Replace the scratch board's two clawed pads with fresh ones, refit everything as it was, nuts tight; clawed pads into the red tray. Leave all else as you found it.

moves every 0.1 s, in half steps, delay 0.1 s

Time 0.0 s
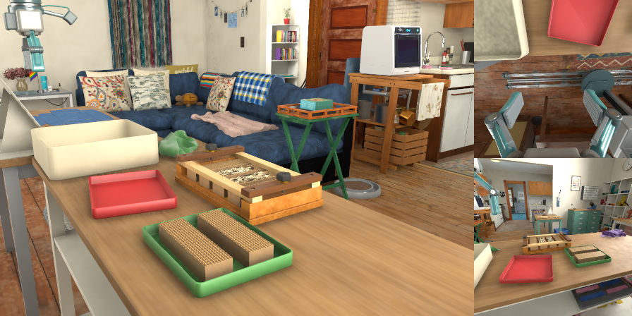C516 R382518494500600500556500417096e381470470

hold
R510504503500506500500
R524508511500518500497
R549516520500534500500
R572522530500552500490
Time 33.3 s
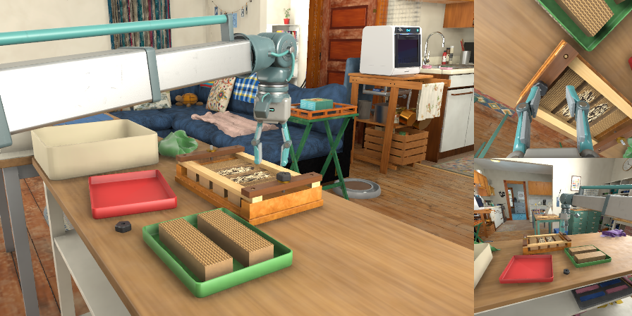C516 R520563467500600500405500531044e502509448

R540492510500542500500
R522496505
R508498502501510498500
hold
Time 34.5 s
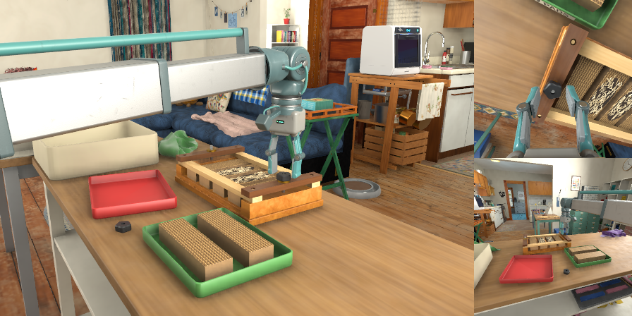C516 R526571467500600500415500553044e509514450

hold
R500498500500500500480
hold
hold
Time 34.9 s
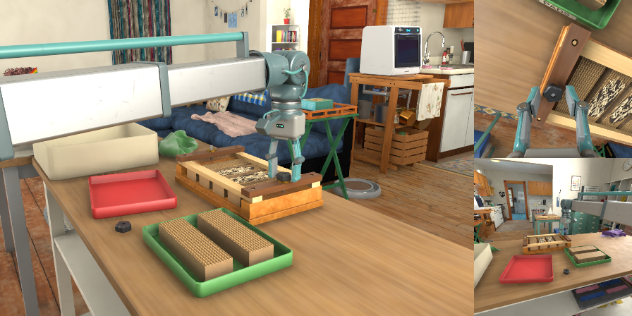C516 R526572467500600500415500553040e509516449

hold
R500500500
hold
R500500500500498500500
R500500500500490500490
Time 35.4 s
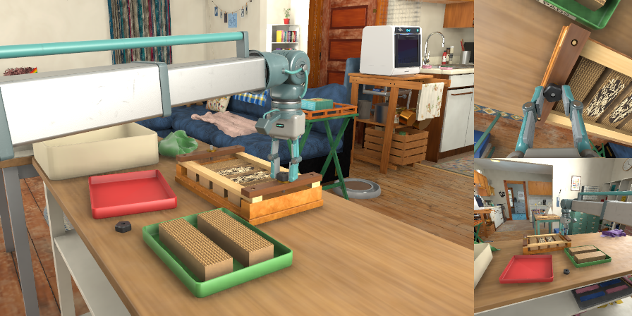C516 R526572467500600500415500553031e509516449

R500500500500482500500
R500500500500482500500
hold
hold
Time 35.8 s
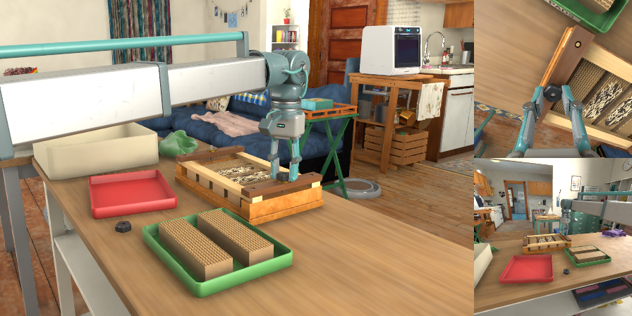C516 R526572467500600500411500546030e509516449

hold
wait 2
R500500500500476500500
R500500500500450500500
R500500500500414500500
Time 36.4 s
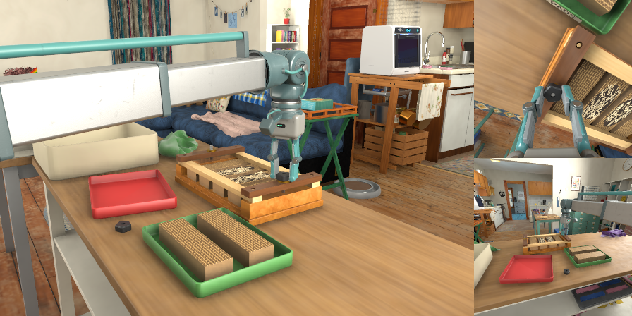C516 R526572467500600500408500539030e509516449

R500500500500388500500
R500500500500372500500
R500500500500366500500
R500500500500364500500
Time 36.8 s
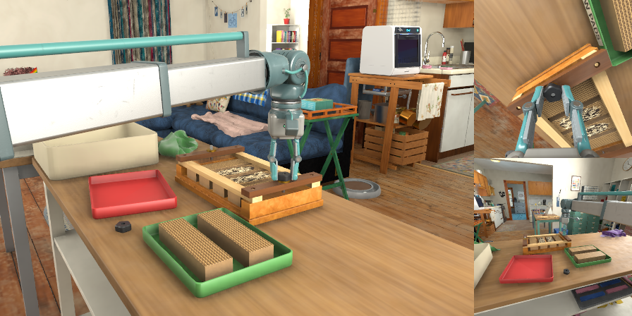C516 R526572467500600500401500484030e509516449

R500500500500364500500
R500500500500364500500
R500500500500366500500
R500500500500366500500
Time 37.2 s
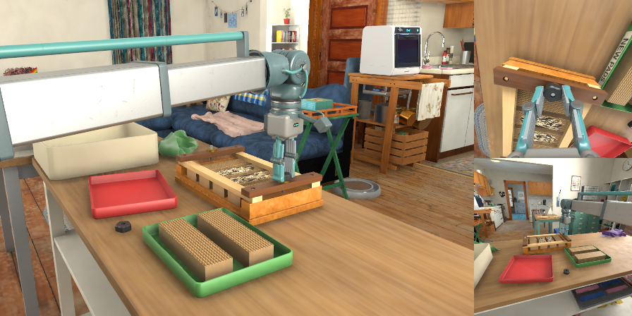C516 R526572467500600500445500417030e509516449

R500500500500364500500
R502500501500364500500
R502500501500364500500
R502500501500366500500
